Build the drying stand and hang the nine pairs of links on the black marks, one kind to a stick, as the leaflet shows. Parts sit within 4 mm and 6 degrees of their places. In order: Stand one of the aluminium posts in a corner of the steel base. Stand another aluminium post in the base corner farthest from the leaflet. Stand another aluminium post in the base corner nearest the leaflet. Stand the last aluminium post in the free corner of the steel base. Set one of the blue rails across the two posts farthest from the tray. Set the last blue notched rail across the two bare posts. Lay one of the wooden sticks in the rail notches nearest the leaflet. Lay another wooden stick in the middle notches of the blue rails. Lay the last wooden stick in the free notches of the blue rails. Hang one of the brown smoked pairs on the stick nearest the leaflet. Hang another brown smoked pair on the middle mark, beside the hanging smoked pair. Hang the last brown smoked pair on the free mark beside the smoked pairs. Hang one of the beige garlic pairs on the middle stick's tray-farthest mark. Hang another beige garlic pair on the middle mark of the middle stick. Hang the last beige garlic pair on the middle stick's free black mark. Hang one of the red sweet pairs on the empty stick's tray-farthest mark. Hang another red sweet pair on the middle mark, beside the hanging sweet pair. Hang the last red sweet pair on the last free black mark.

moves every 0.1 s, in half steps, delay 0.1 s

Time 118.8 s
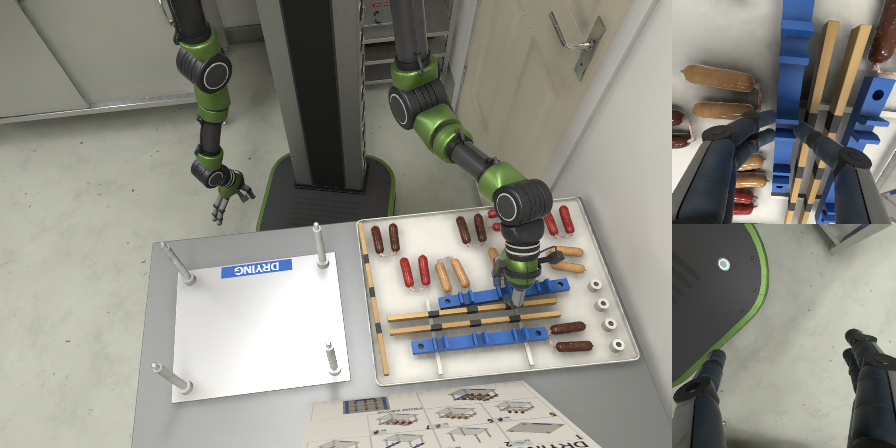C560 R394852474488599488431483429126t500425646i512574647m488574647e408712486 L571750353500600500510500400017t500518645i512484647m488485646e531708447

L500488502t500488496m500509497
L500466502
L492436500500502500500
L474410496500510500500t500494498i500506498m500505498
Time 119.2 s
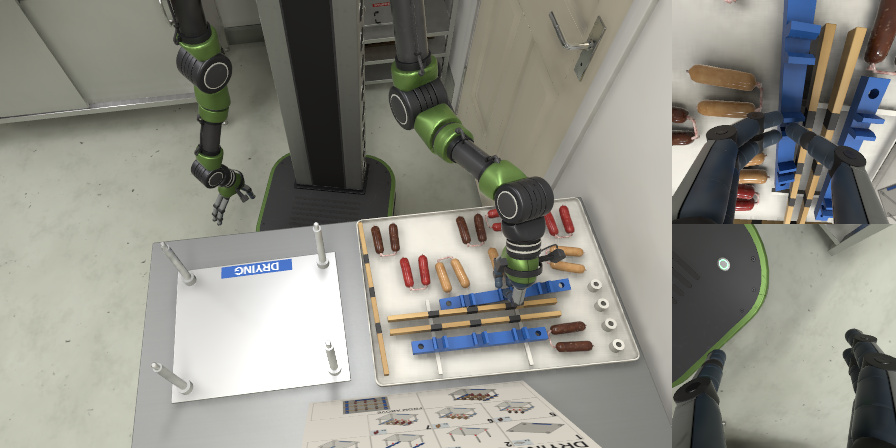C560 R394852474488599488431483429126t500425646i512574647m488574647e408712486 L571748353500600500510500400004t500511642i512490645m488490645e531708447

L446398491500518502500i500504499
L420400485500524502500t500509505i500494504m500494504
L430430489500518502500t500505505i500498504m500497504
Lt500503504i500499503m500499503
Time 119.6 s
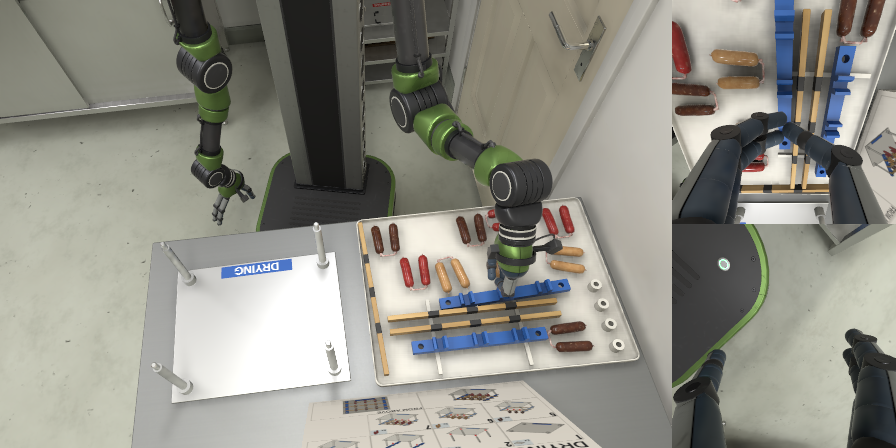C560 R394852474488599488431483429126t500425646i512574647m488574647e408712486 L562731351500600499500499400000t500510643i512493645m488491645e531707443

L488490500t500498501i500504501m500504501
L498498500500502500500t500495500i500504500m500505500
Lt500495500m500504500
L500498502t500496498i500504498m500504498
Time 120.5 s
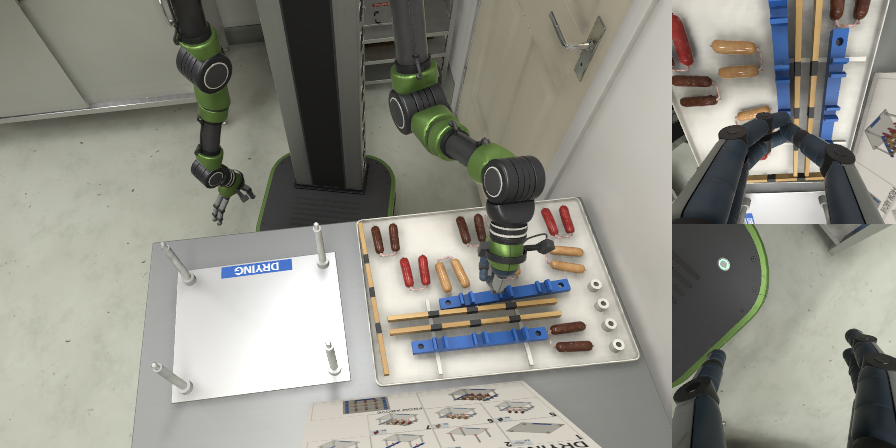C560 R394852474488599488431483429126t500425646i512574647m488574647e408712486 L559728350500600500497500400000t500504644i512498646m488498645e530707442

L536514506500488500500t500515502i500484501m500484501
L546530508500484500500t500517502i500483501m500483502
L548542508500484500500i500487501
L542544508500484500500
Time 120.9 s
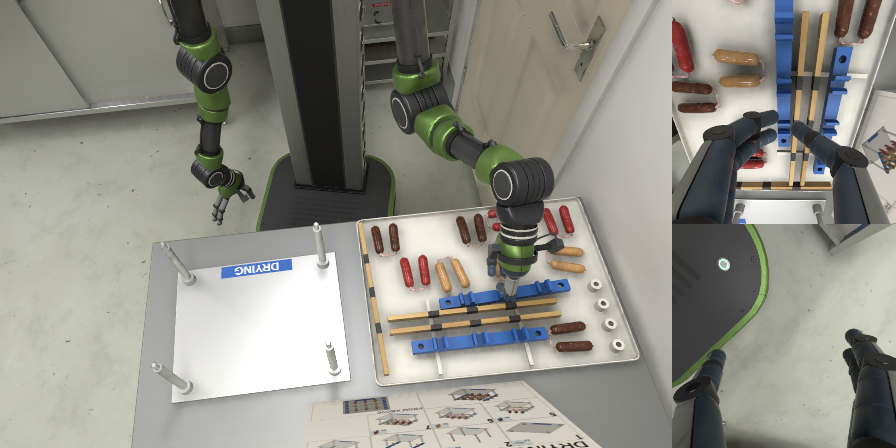C560 R394852474488599488431483429126t500425646i512574647m488574647e408712486 L564731351500600500502500400014t500516645i512486646m488485646e531707442

L534538508500488500500
L524530506500492498500m500499500
L516518504500496498500
hold
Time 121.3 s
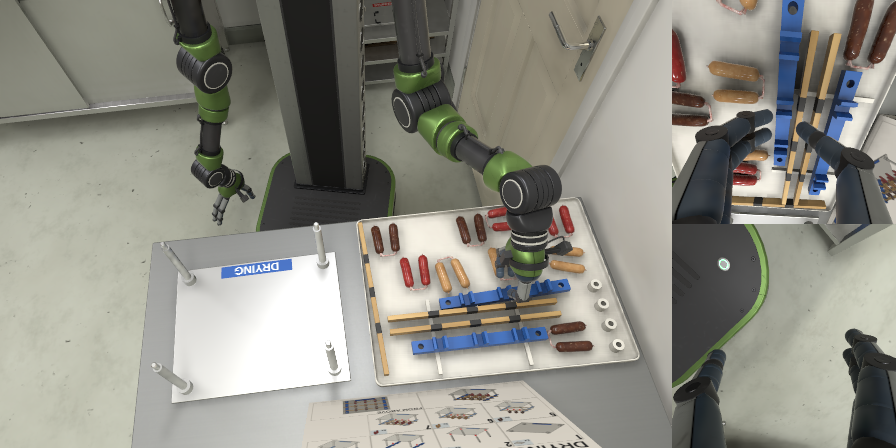C560 R394852474488599488431483429126t500425646i512574647m488574647e408712486 L570738352500600500510500401026t500522646i512479647m488479647e532707443

hold
hold
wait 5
L500518502
L500538504500498500500
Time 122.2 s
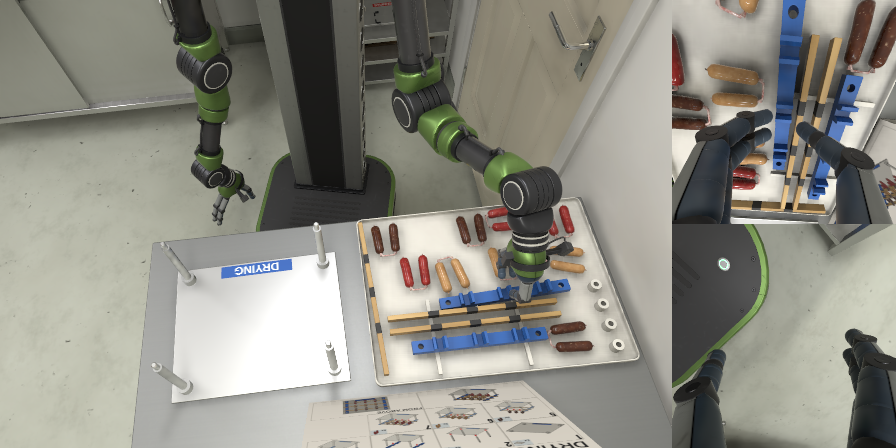C560 R394852474488599488431483429126t500425646i512574647m488574647e408712486 L571739352500600500511500401026t500522646i512479647m488479647e532707444

L500548504
L500542502
L500530502498500500500
L498522502
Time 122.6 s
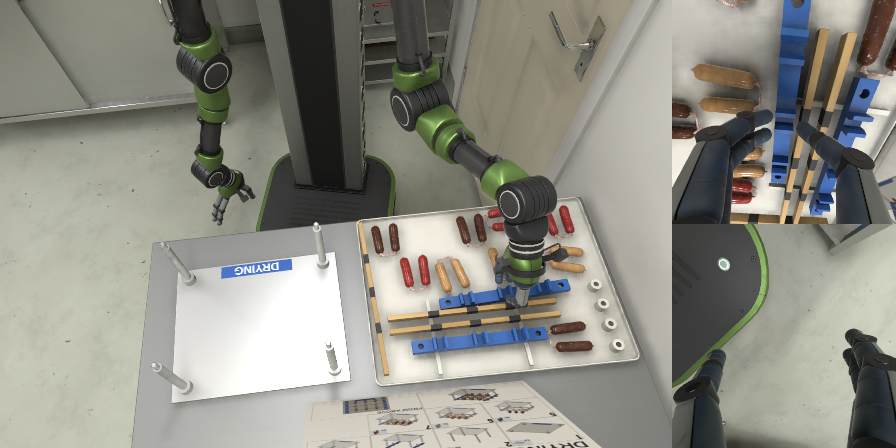C560 R394852474488599488431483429126t500425646i512574647m488574647e408712486 L571746352500600500512500401026t500522646i512479647m488479647e532708445

L498512502
hold
L500500504
L500500508
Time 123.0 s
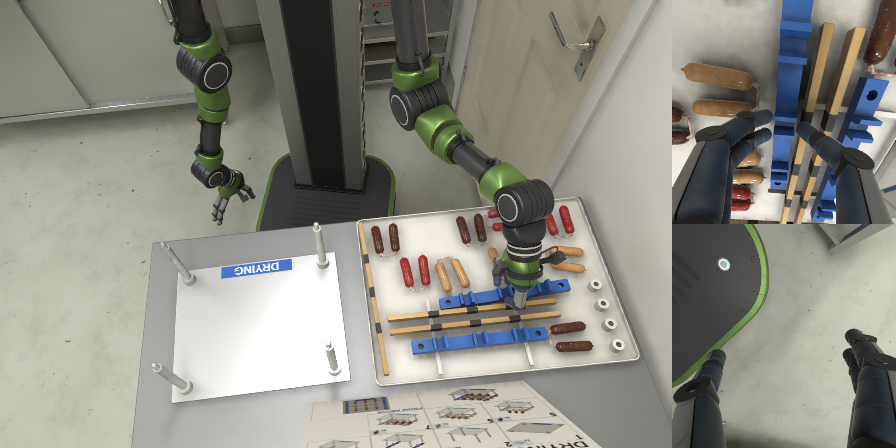C560 R394852474488599488431483429126t500425646i512574647m488574647e408712486 L571749352500600500511500401026t500522646i512479647m488479647e531708446

L500502510
L498506510
L498510508
L498512506
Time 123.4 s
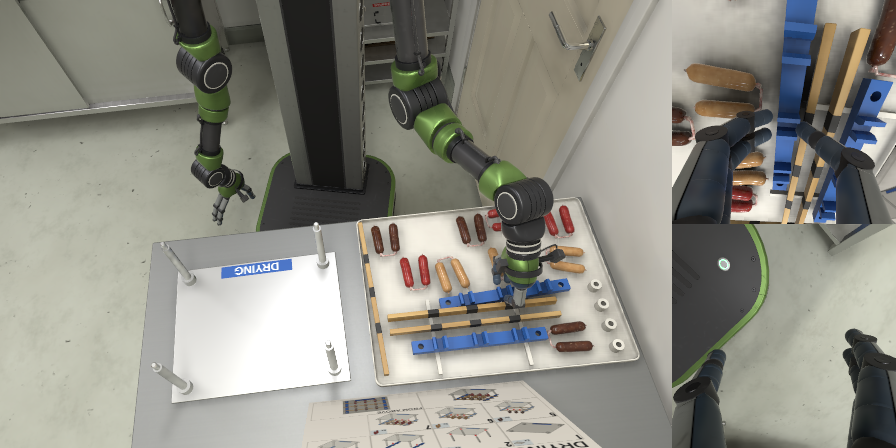C560 R394852474488599488431483429126t500425646i512574647m488574647e408712486 L571749353500600499512499401025t500522645i512479647m488479647e531708447

hold
hold
hold
L500498502
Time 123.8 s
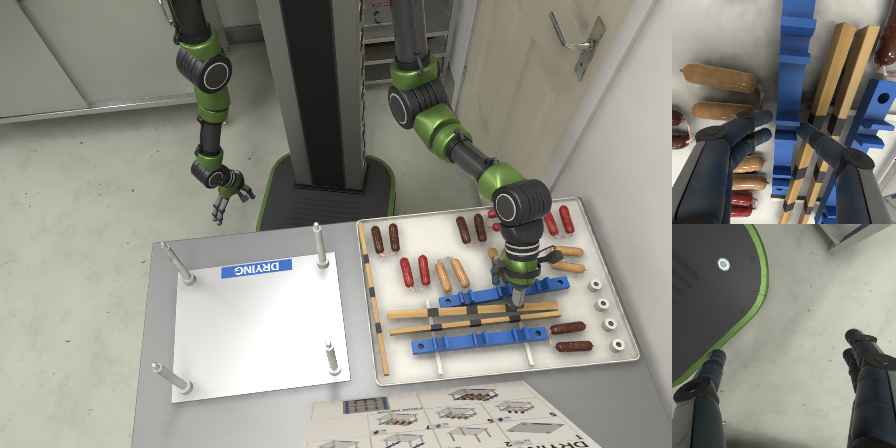C560 R394852473488599488431483429126t500425646i512574647m488574647e408712486 L571751353500600500512500401026t500522646i512479647m488479647e530708447

hold
hold
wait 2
Lt500496500i500504500m500505500
Lt500495500i500505500m500506500
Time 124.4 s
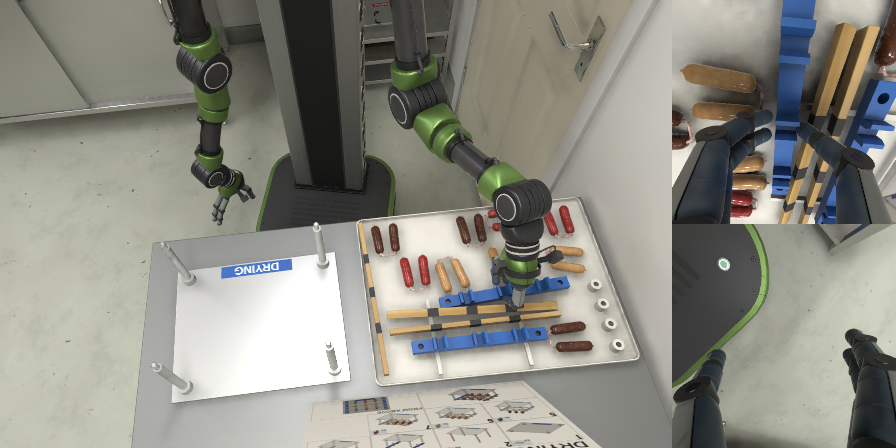C560 R394852474488599488431483429126t500425646i512574647m488574647e408712486 L571751354500600500511500401026t500522646i512479647m488479647e531708447

Lt500495500i500505500m500506500
Lt500501500i500502500m500503500
Lt500494497i500505498m500505497
Lt500487495i500509497m500510496
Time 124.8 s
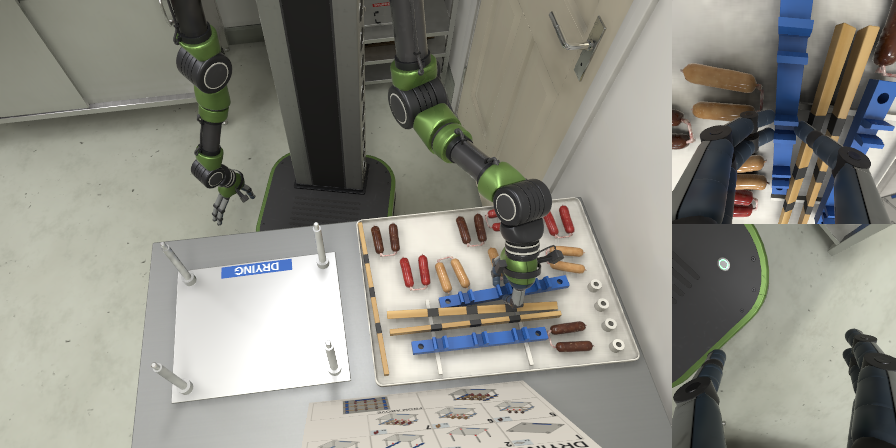C560 R394852474488599488431483429126t500425646i512574647m488574647e408712486 L571751354500600500511500401021t500520646i512482647m488483648e531708447

L500496502t500482493i500512495m500512495
L500476502
L496450502m500513496
L482420498500506500500t500485494m500513495
L462400494500514500500
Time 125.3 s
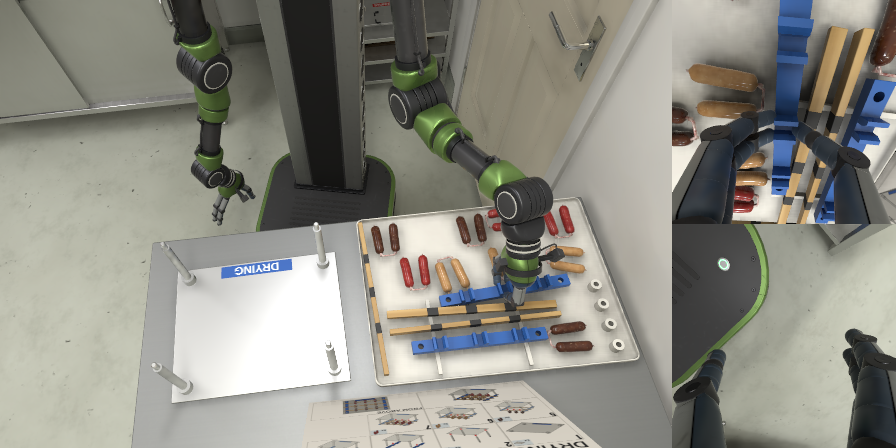C560 R394852474488599488431483429126t500425646i512574647m488574647e408712486 L571748354500600500511500401017t500517645i512483646m488484647e531708447

L430396487500522500500
L404400481500528500500
L382410477500532500500
L370420475500536502500
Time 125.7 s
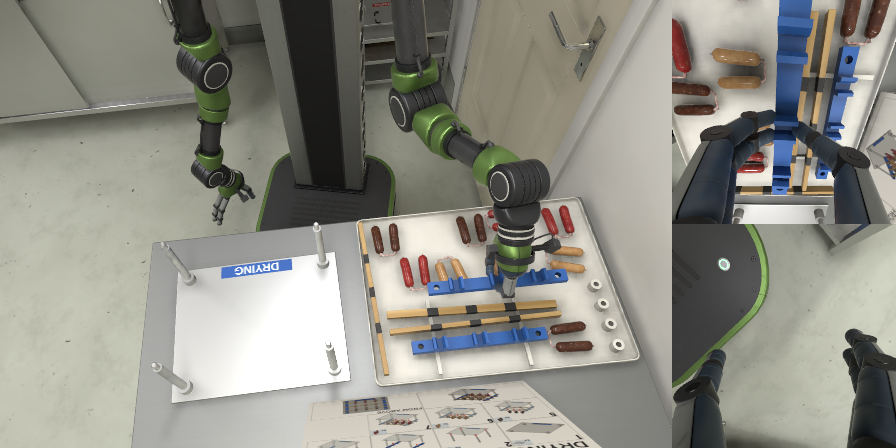C560 R394852474488599488431483429126t500425646i512574647m488574647e408712486 L564733352500600499503499400017t500518645i512484646m488484647e530707443

L364432475500538502500
L360438473500540502500
L360442473500542500500
L358448473500544500500
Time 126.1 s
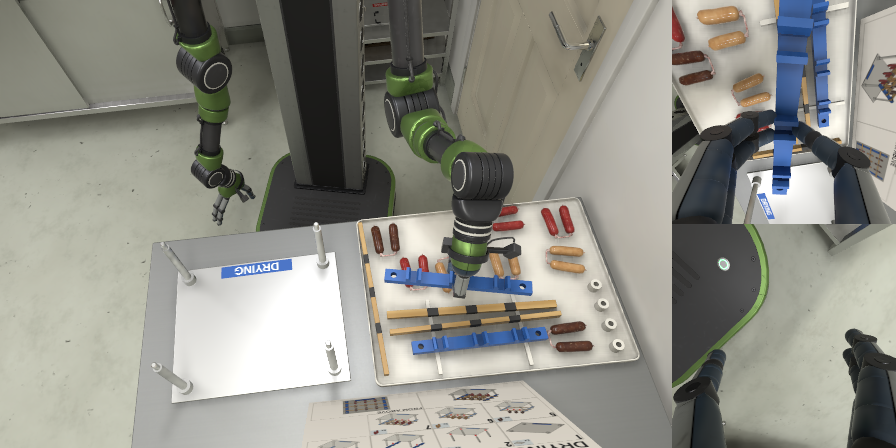C560 R394852474488599488431483429126t500425646i512574647m488574647e408712486 L539719347500600499479499402017t500518645i512484646m488484646e526706438

L356452473500546502500
L354454474500546502500
L354458474500548502500
L354460474500548502500
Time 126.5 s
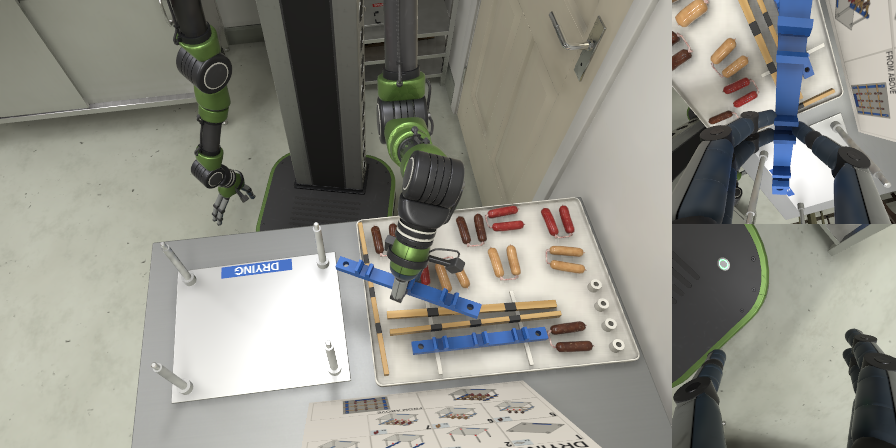C560 R394852474488599488431483429126t500425646i512574647m488574647e408712486 L517711342500600499457500410017t500518645i512484646m488484646e520703429

L356464473500548500500
L354464472500548500500
L354466472500548500500
L352468472500548502500
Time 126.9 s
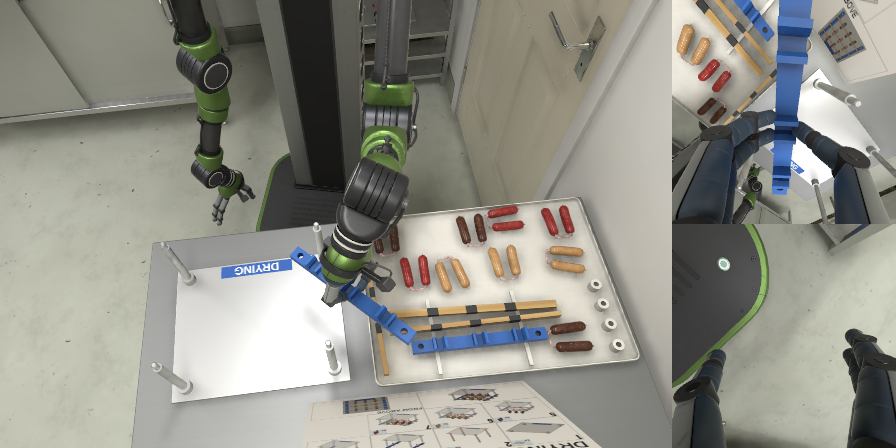C560 R394852474488599488431483429126t500425646i512574647m488574647e408712486 L489704336501600500430500428017t500518645i512484646m488484646e511697420

L352472474500546502500
L352476474500544502500
L354478474498542502500
L352480472498540502500
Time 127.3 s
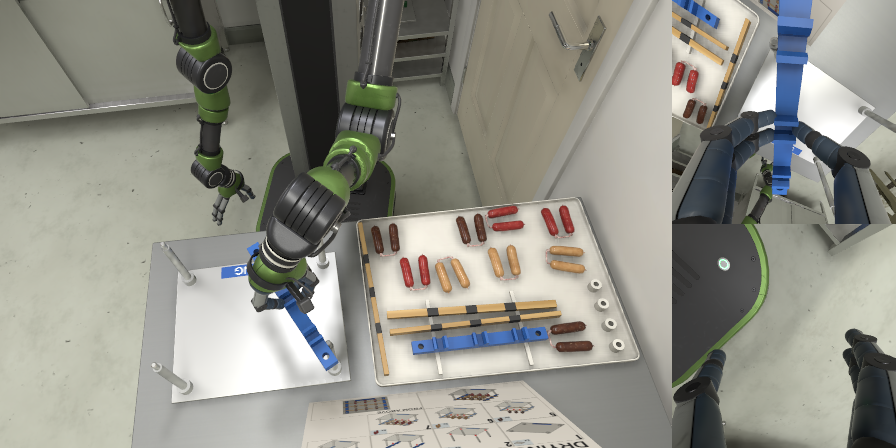C560 R394852474488599488431483429126t500425646i512574647m488574647e408712486 L463700331501600500413501451017t500518645i512484646m488484646e500688411

L354484472498538502500
L356490471500536502500
L366496473500532502500
L378502477498526502500
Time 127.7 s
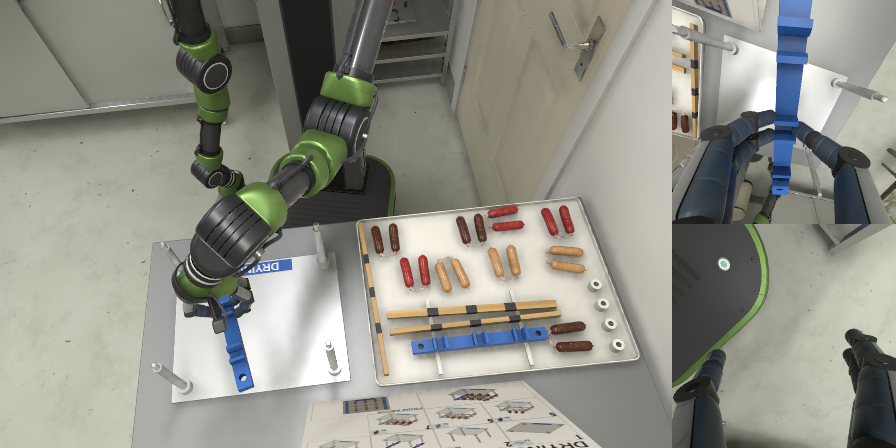C560 R394852474488599488431483429126t500425646i512574647m488574647e408712486 L437697326501600500404501472017t500518645i512484646m488484646e487675403

L398510481498520502500
L420518485498514502500
L448522491498510502500
L470524494498508502500
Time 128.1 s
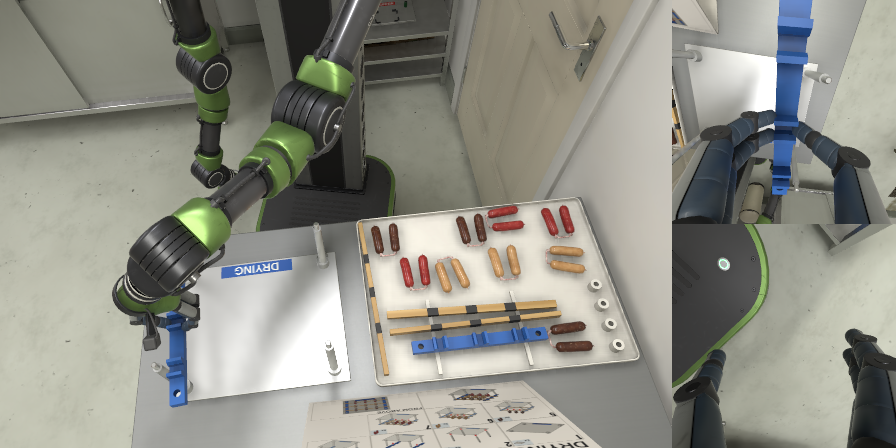C560 R394852474488599488431483429126t500425646i512574647m488574647e408712486 L418699322501600501401501486017t500518645i512484646m488484646e477661398

L488518498
hold
hold
hold
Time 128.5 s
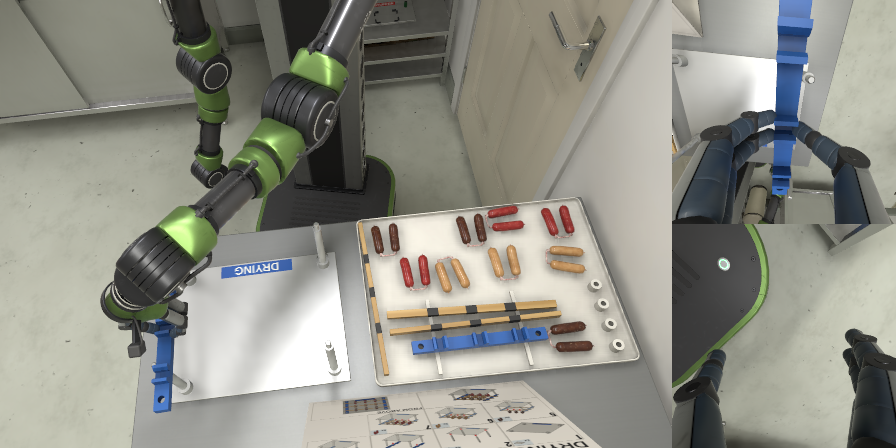C560 R394852474488599488431483429126t500425646i512574647m488574647e408712486 L413703321500600500401500490017t500518645i512484646m488484646e475657397

hold
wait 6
L506498502
hold
hold
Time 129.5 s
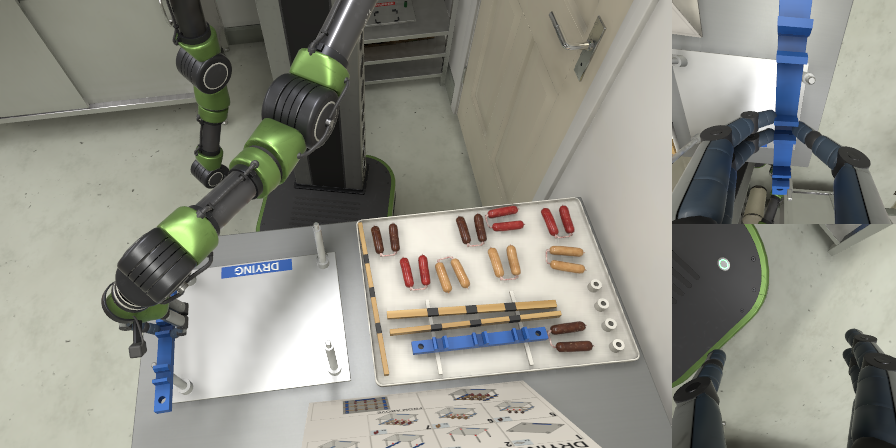C560 R394852474488599488431483429126t500425646i512574647m488574647e408712486 L413703321500600500401500489017t500518645i512484646m488484646e475658397

hold
L502496502
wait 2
L494498518
L484500536502502502500
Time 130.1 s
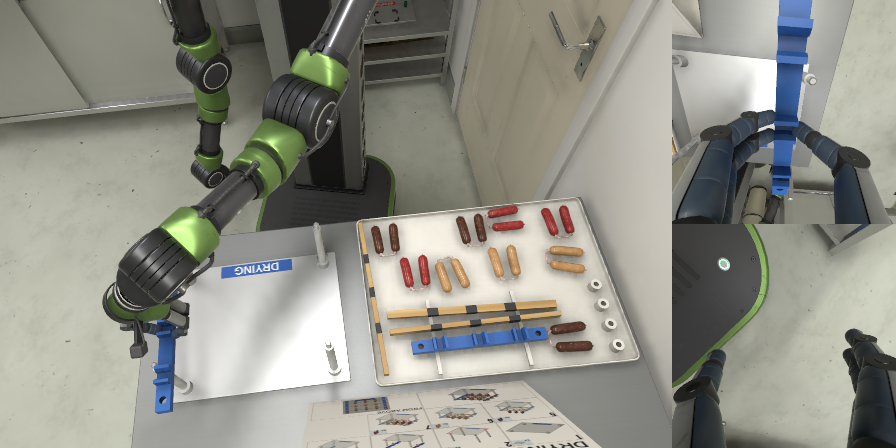C560 R394852474488599488431483429126t500425646i512574647m488574647e408712486 L414703321500600500401500489017t500518645i512484646m488484646e475658397

L473500556504502502500
L467500566506504502500
L465502568506504502500
L471504560506504502500t500486494i500512495
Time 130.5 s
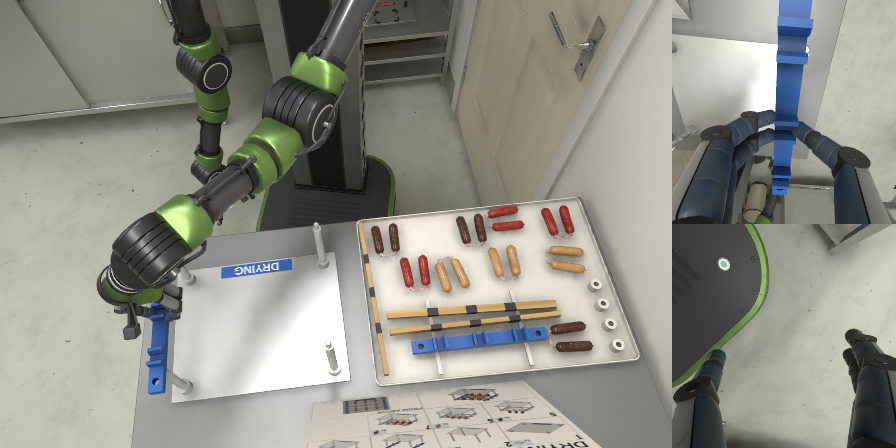C560 R394852474488599488431483429126t500425646i512574647m488574647e408712486 L409703330499600502400499491017t500518645i512484646m488484646e474663401

L478508542
L488510528
L496508514502500502500
hold
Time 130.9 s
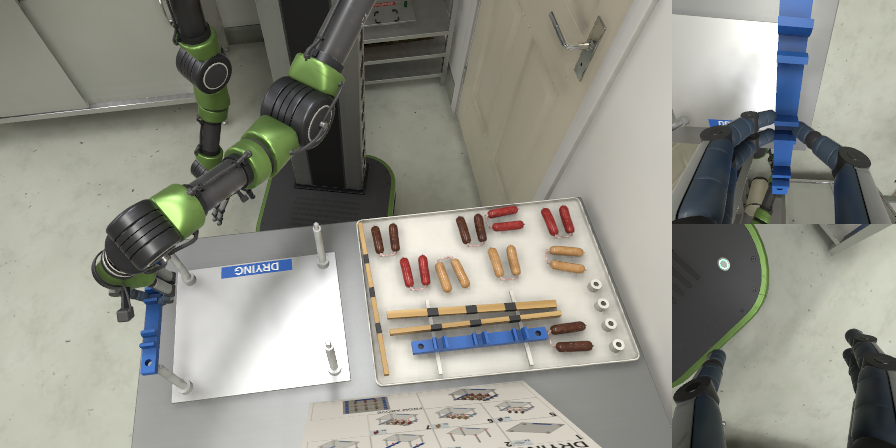C560 R394852474488599488431483429126t500425646i512574647m488574647e408712486 L405705337498600504400499492017t500518645i512484646m488484646e472667405

hold
L502498502
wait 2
L502500502
L502504502
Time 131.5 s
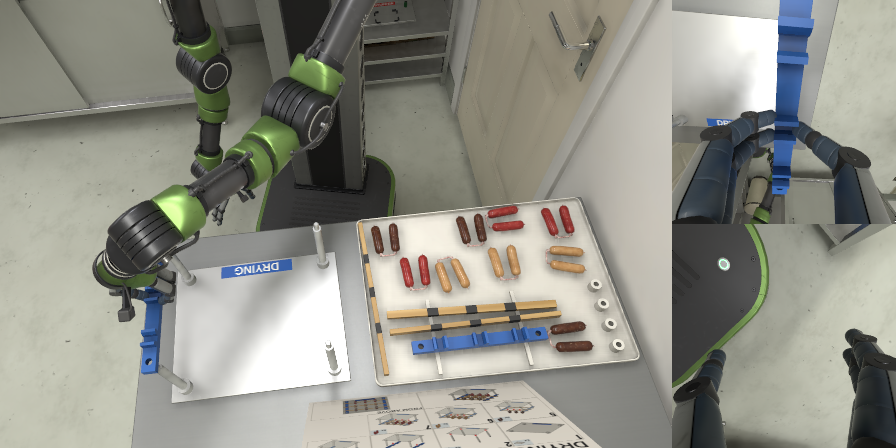C560 R394852474488599488431483429126t500425646i512574647m488574647e408712486 L405705337498600505400498492017t500518645i512484646m488484646e473668405

L502508502
L502512502
L504512502
L504512502
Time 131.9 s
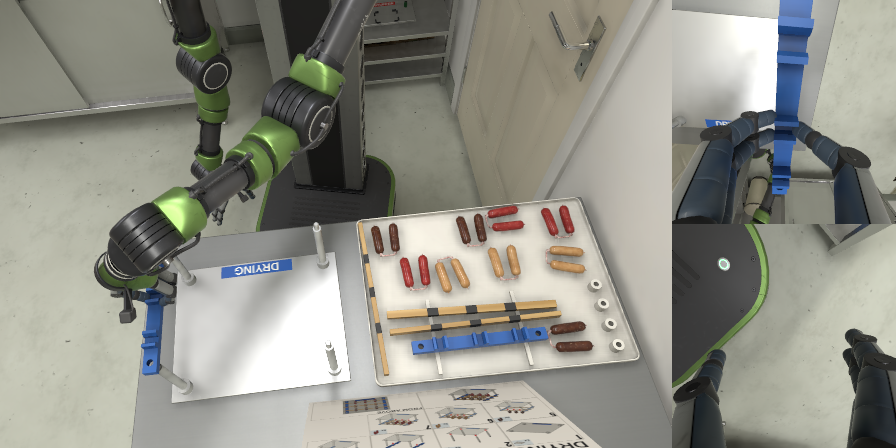C560 R394852474488599488431483429126t500425646i512574647m488574647e408712486 L405707337498600505400498492017t500518645i512484646m488484646e473668405

L502512502
L502512502
L502512502
L502512502
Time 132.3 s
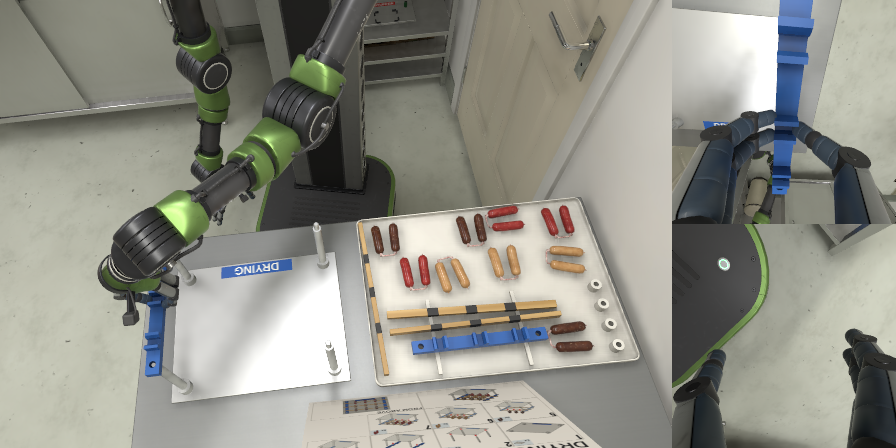C560 R394852474488599488431483429126t500425646i512574647m488574647e408712486 L405710337498600505400498492017t500518645i512484646m488484646e473669406

L502512502
L502508502
hold
hold
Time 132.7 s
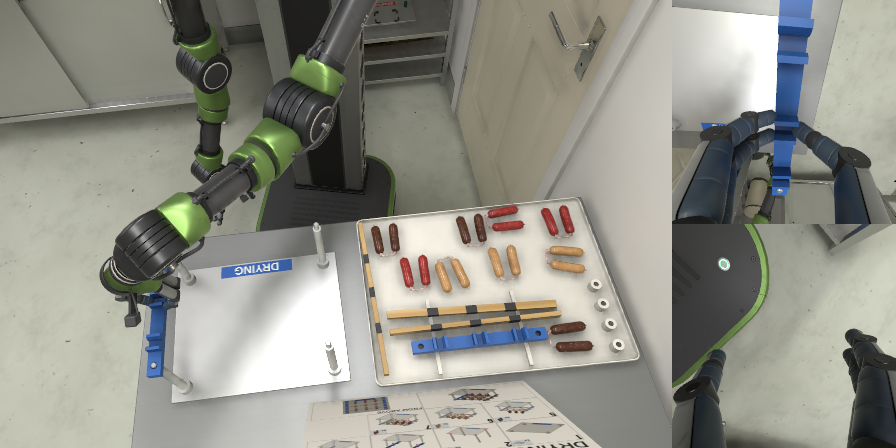C560 R394852474488599488431483429126t500425646i512574647m488574647e408712486 L405711337497600505400498492017t500518645i512484646m488485646e473669406

L502498502
hold
hold
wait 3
Lt500491497i500508497m500508497
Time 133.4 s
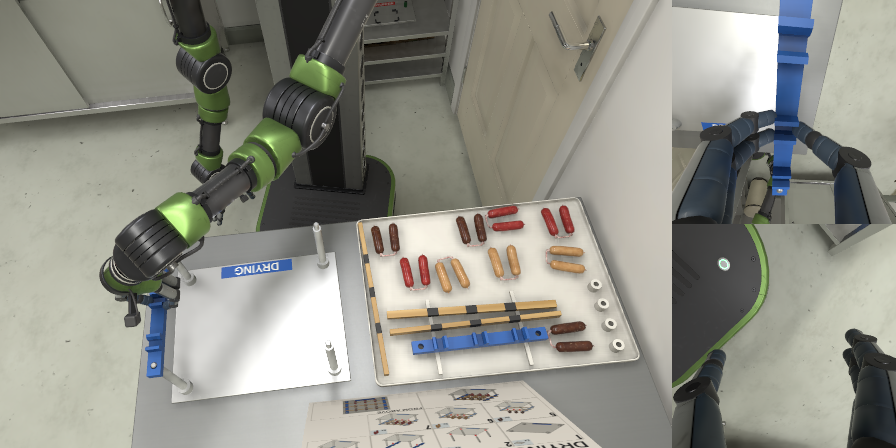C560 R394852474488599488431483429126t500425646i512574647m488574647e408712486 L405711337498600505400498492017t500518645i512484646m488485646e473669406

Lt500498499i500502499m500502499
Lt500501500i500499500m500499500
Lt500502500i500498500m500498500
Lt500503500i500497500m500497500
Lt500504500i500496500m500496500
hold
L504498502i500497500m500496500
L504492502
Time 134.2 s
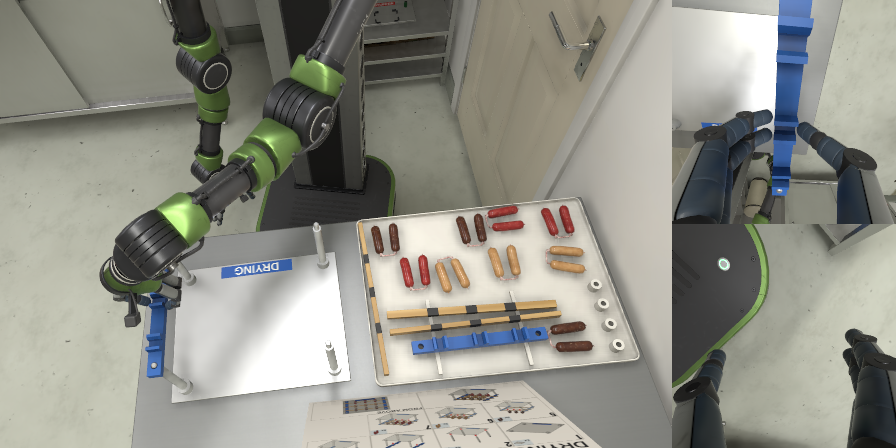C560 R394852474488599488431483429126t500425646i512574647m488574647e408712486 L405711337498600505400498492027t500523645i512479646m488479646e473669406

L504472502i500498500
L514454502500496500500t500501500
L546448500500488500500m500499500
L584464495500480498500
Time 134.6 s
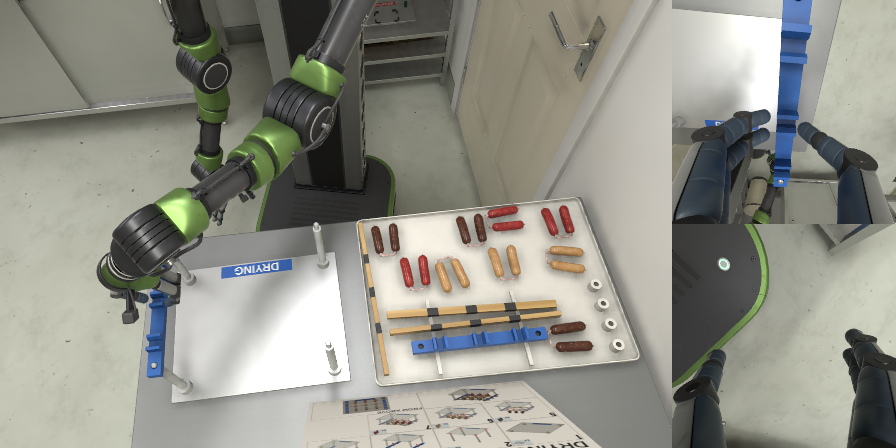C560 R394852474488599488431483429126t500425646i512574647m488574647e408712486 L406707337497600505400498491030t500524645i512477646m488477646e473669406

L620492493498470498500
L638520493498464498500
L646540492500458500500
L644550493500454498500
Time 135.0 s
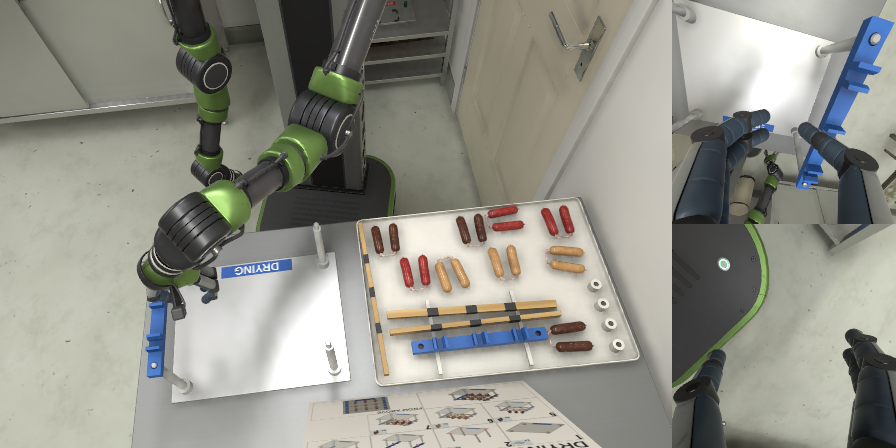C560 R394852474488599488431483429126t500425646i512574647m488574647e408712486 L425706336497600503404498473031t500524645i512477646m488477646e482679409

L642556493500452498500
L640560493498450498500
L638562493498452498500
L632564495498456498500
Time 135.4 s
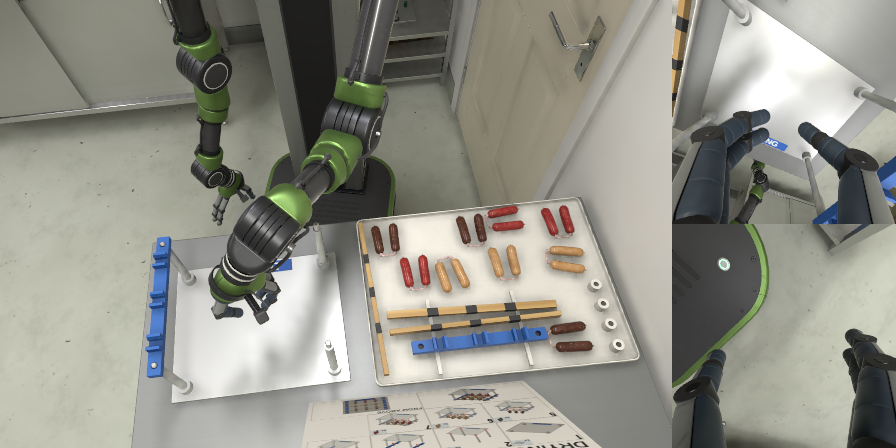C560 R394852474488599488431483429126t500425646i512574647m488574647e408712486 L450716334497600502415498447031t500524645i512477646m488477646e495691416

L622560495500462498500
L610554495500468498500
L592546495500474498500
L574538495500480498500
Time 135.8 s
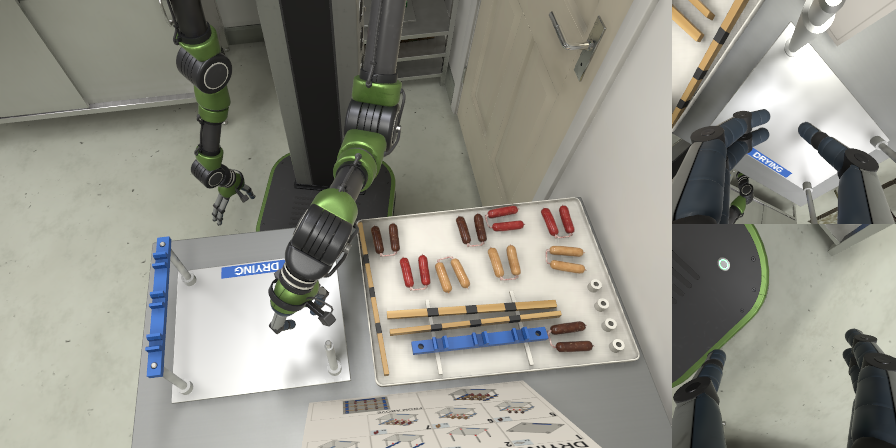C560 R394852474488599488431483429126t500425646i512574647m488574647e408712486 L470726333497600501429499429031t500524645i512477646m488477646e505698423

L556528497500488498500
L538520500500492498500
L522510502
L508504502
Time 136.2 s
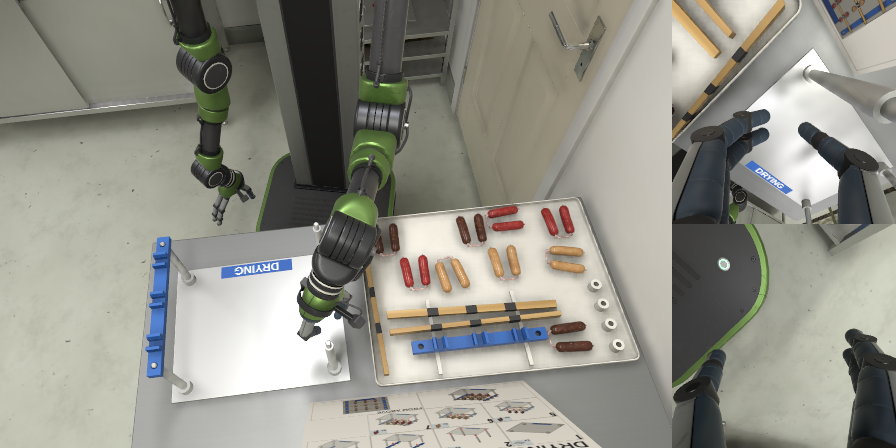C560 R394852474488599488431483429126t500425646i512574647m488574647e408712486 L480731332498600501435499424031t500524645i512477646m488477646e509700426

L502498502498500500500
hold
L500498502
hold
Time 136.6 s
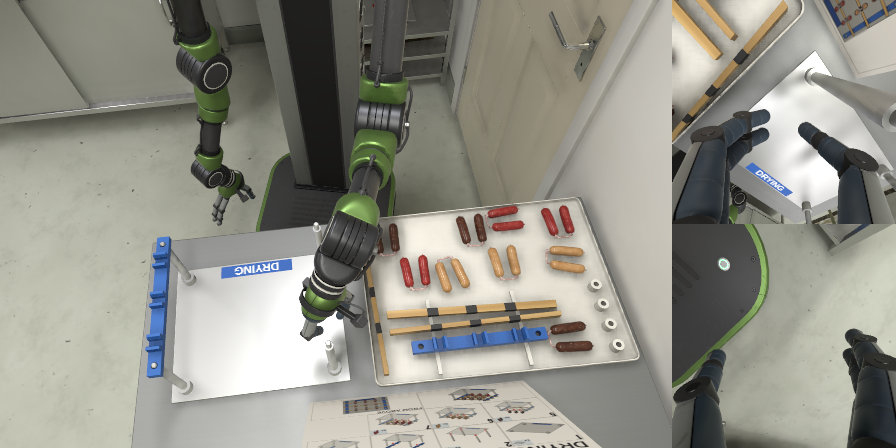C560 R394852474488599488431483429126t500425646i512574647m488574647e408712486 L480731332498600501435499424031t500524645i512477646m488477646e510701427

hold
hold
L500500500
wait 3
R500496502e500498498 L500496502
R500486502e500488498 L500486502e500486498
R500470502e498470498 L500468502e500470498
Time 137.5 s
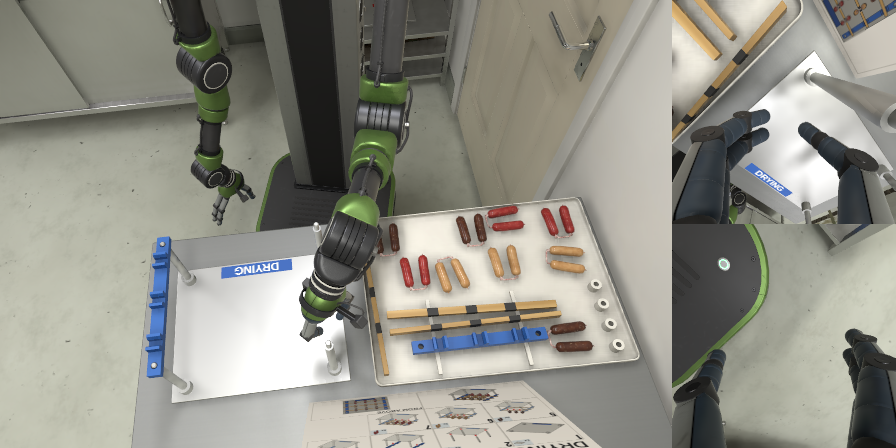C560 R394852474488599488431483429126t500425646i512574647m488574647e408712486 L480731332498600501435499424031t500524645i512477646m488477646e510700426

R500452500e508456508 L500450502e500454496
R500438500e522450520 L500436502e498446496
R500436500e522448522 L500436502e498446496
R502442502e512448512 L500442502e500446496
